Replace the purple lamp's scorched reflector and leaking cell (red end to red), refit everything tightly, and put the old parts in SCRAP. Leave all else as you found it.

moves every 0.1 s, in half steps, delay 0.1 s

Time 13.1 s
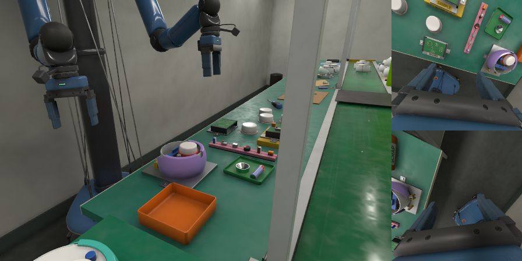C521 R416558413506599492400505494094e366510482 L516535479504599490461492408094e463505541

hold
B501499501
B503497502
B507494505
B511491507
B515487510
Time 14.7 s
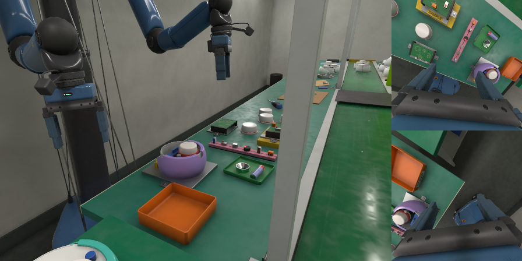C521 R436558380507599493402505480094e376510443 L525535459506599490475492404094e464505514

B536469524
B536469525
B536469524
B536470524
B534471523
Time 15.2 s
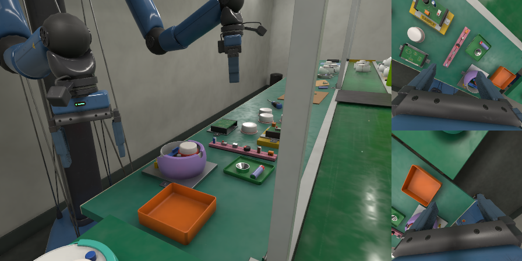C521 R451558359507599493405505471094e385510417 L532535447507599491484492402094e466505496

B533472522
B531473521
B529475520
B527477518
B525479517
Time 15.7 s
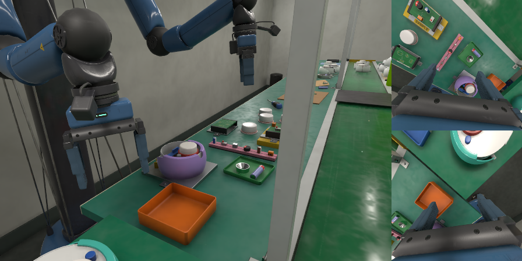C521 R466558343508600494407505463094e396510395 L540535437507599492492492401094e470505480

B522481515
B518484513
B515487510
B512489508
B509492506
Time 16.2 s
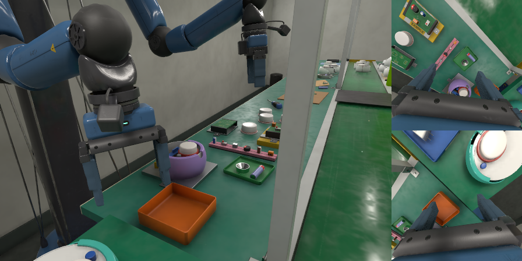C521 R476559334508600494409505458094e404510381 L545535431508599492497492400094e473505470

B505495504
hold
hold
R500498504500502500470
R501498508502512499500
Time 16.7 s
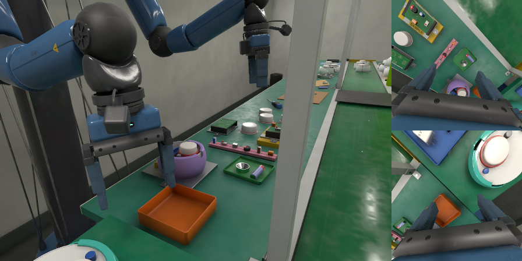C521 R478558332508600494410505458094e406510378 L546535430508599492498492400094e474505468

R504498514502528499500
R505496528504550498500
R508494540506568498500
R509494546507578497500
R510494550507584497500
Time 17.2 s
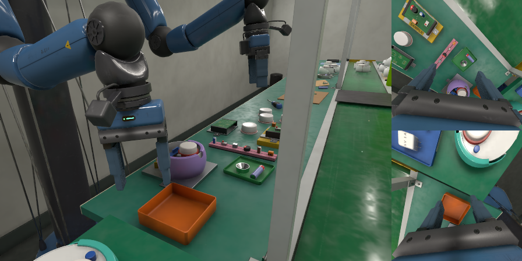C521 R479557339507600494400507500064e405510380 L546535430508599492498492400094e474505468

R510492550508586499500
R510492550508586499500
R510494550507586497500
R510494550506586498500
R510494550506586500500
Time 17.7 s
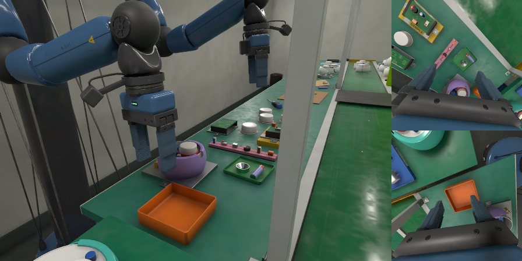C521 R482556353506600495432507573064e405511384 L546535430508599492498492400094e474505468

R510494550508586499500
R509494548506586498500
R509494548506586498500
R512492549506584500500
R512492549506584500500
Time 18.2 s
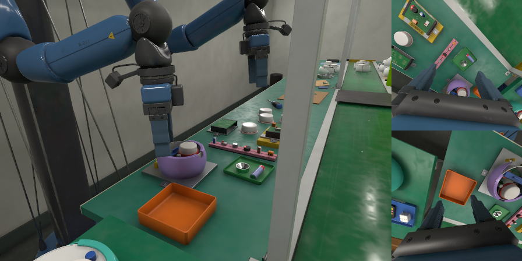C521 R485554367504600497506503600064e406511388 L546535430508599492498492400094e474505468

R510494550506586500500
R510494550504586500500
R510492550504586498500
R509492548504586498500
R509494548504586500500
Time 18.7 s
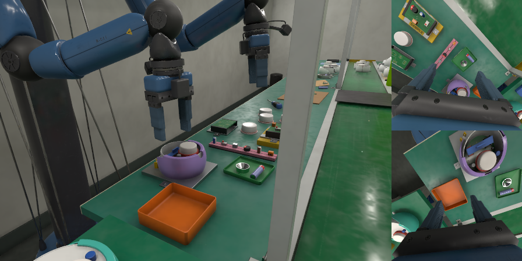C521 R488552380503600498577499564064e408511391 L546535430508599492498492400094e474505468

R510494550504586500500
R510494550504586500500
R510494550504586500500
R510494550503586501500
R510492550503586501500
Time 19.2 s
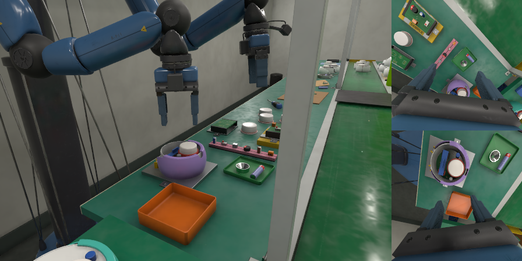C521 R491551394501600499599498488064e411510394 L546535430508599492498492400094e474505468

R511492547502588499500
R509494548503588501500
R509494548503584501500
R510494544501576502500
R507496532501558502500
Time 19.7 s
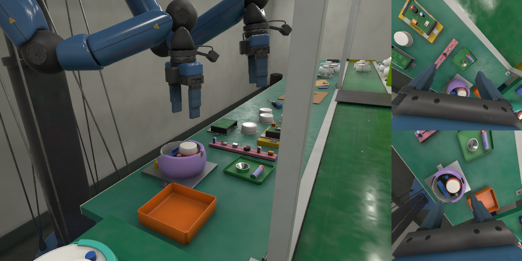C521 R494549407501600500560500420064e415508399 L546535430508599492498492400094e474505468

R504496520500538500500
R502496510502518499500
R500498504502506499500
hold
hold
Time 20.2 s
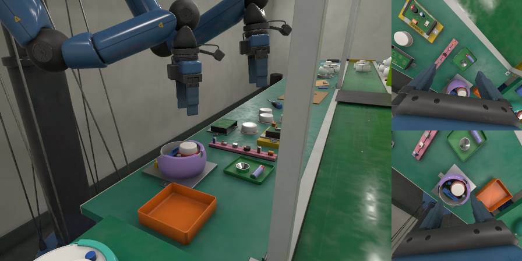C521 R494549411500600500539500408064e417507400 L546535430508599492498492400094e474505468

R500502500 L500500500
R500510500e500510500 L500508500e500510500
R499524498e500526500 L500524500e500526500
R499538498e500538500 L500540500e500538500
R500548500e498542501 L500550500e498542501
R500550500e498542501 L500550500e496542502
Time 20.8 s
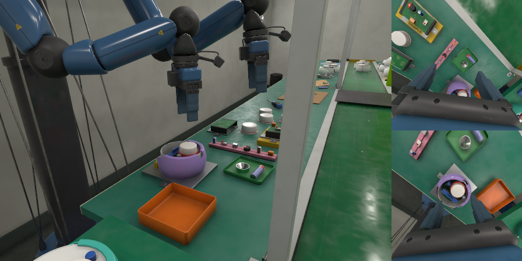C521 R494554411500600500539500408064e417512400 L546540430508599492498492400094e474510468

R500544500e500540500 L500542500e498542501
R500538500e500540500 L498538501e500540500
R500536500e501540502 L498536501e500540500
R500526500e503540501 L500526500e504538498
R500510500
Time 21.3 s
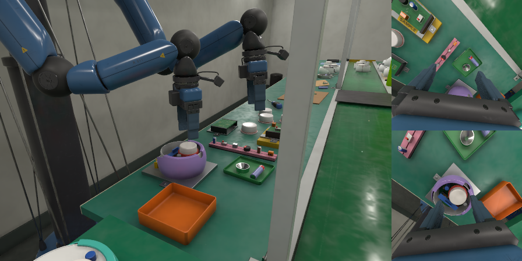C521 R494566411500600500539500408064e417523400 L546553430508599492498492400094e473521468

L500500500
hold
hold
hold
R499512498
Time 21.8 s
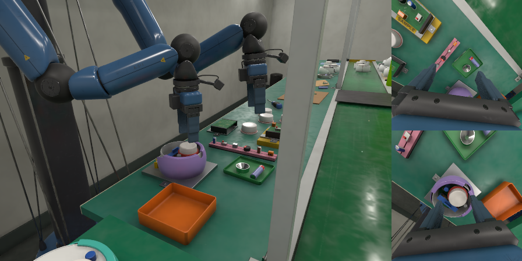C521 R494567411500600500539500408064e417526400 L546554430508599492498492400094e474524468

R498524496498500501500
R497530497
R497530499
R499526498
R499520498
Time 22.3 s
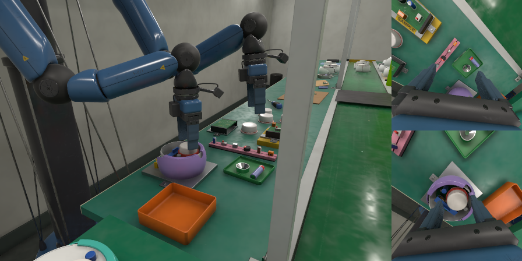C521 R494573411500600500539500408064e416526400 L546554430508599492498492400094e474524468

R500512500
R498504501
hold
hold
R500500500500500500491
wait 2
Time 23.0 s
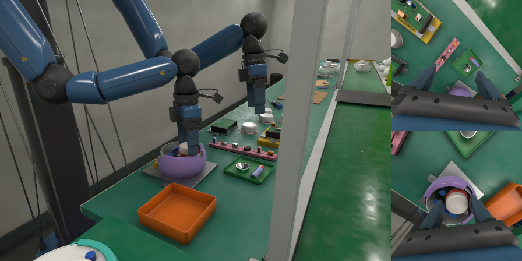C521 R494576410500600500539500408064e415527400 L546554430508599492498492400094e474524468

hold
R500498500500500500491
hold
R498500501500500500491
hold
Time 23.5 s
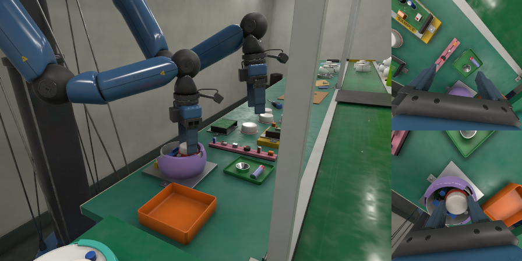C521 R494576410500600500539500408050e416527400 L546554430508599492498492400094e474524468

R498498501500492500500
R500498500500454500500
R500498500500414500500
R500498500500394500500
R500498500500390500500
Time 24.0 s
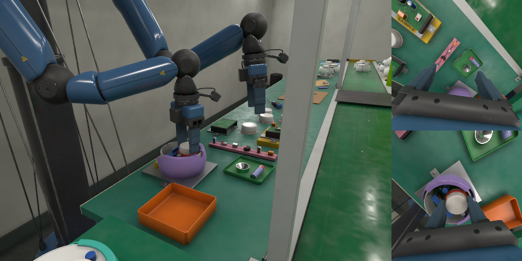C521 R494576410500600500566500425050e415527400 L546554430508599492498492400094e474524468

R498498501500390500500
R498498501502392499500
R498498501502392499500
R499498503500392500500
R499498503500390500500
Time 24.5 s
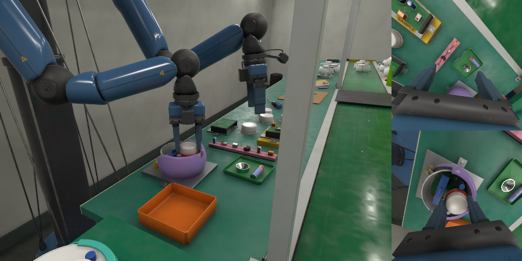C521 R494576410501600500598500519050e415527400 L546554430508599492498492400094e474524468

R499498503500390500500
R498498501500392500500
R498498501501392502500
R498498501501392502500
R498498501503392501500
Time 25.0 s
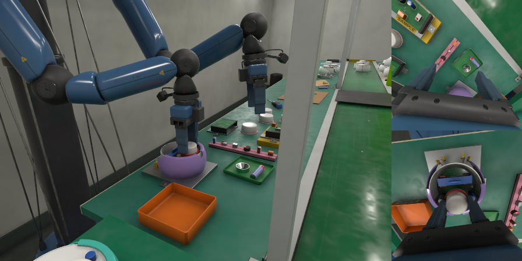C521 R494576410501600500535500594050e415527400 L546554430508599492498492400094e474524468

R498498501502390499500
R499498503500390500500
R499498503500392500500
R498498501500392500500
R498498501500392500500
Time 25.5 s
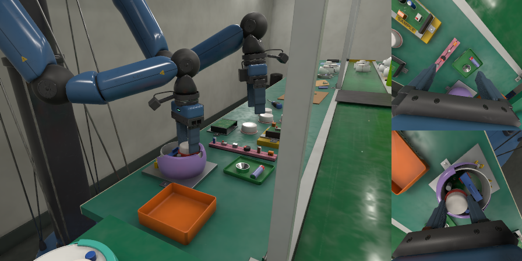C521 R494576410500600500437500578050e415527400 L546554430508599492498492400094e474524468

R498498501501392502500
R498498501501390502500
R498498501500390500500
R498498501500392500500
R498498501500392500500
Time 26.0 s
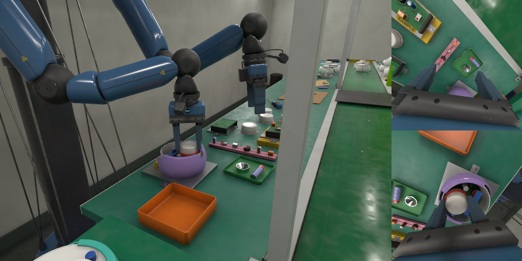C521 R494576410500600500401500486050e416527400 L546554430508599492498492400094e474524468

R498498501500392500500
R498498501500392500500
R498498501500392500500
R498498501500398500500
R498498501500436500500
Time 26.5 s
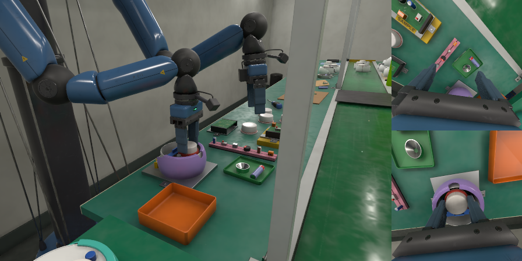C521 R494576410500600500460500408050e416527400 L546554430508599492498492400094e474524468

R498498501500478500500
hold
hold
R500498500500500500510
R500498500500500500509
hold
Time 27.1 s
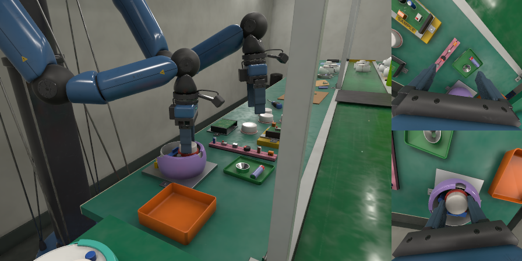C521 R494576410500600500487500401050e415527400 L546554430508599492498492400094e474524468

hold
R500500500500522500500
R498500501500564500500
R498500501501592502500
R500498500501602502500
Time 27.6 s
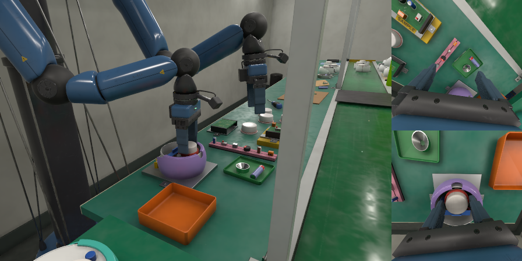C521 R494576411500600500457500410059e415527400 L546554430508599492498492400094e474524468

R500498500500604500500
R500500500498602501500
R500500500498602501500
R500500500500602500500
R498500501500602500500
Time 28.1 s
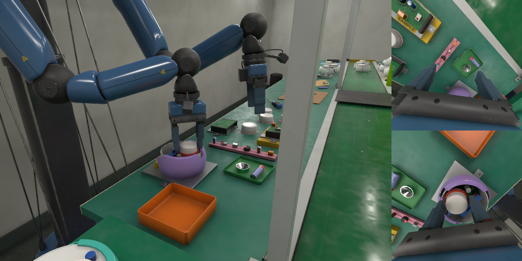C521 R494576410500600500401500485059e416527400 L546554430508599492498492400094e474524468

R500498500500602500500
R500498500500602500500
R500500500500602500500
R500500500500602500500
R500500500500602500500
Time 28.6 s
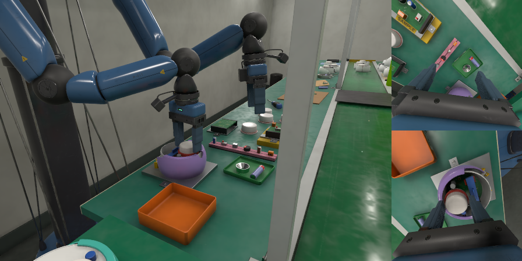C521 R494576411500600500431500573059e416527400 L546554430508599492498492400094e474524468

R498500501500602500500
R498500501501602502500
R500498500500580500500
R500498500500538500500
hold
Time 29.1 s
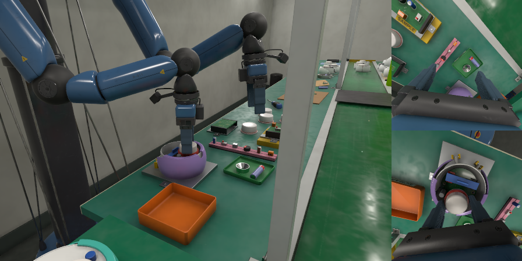C521 R494575411500600500508500600059e416527400 L546554430508599492498492400094e474524468

R500500500
hold
R500500500500500500491
hold
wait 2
R500498500500500500491
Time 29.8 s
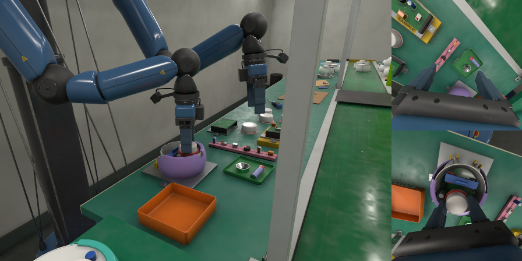C521 R494576410500600500509500600050e416527400 L546554430508599492498492400094e474524468

hold
hold
hold
R500498500500476500500
R500498500500434500500
R500498500502408499500
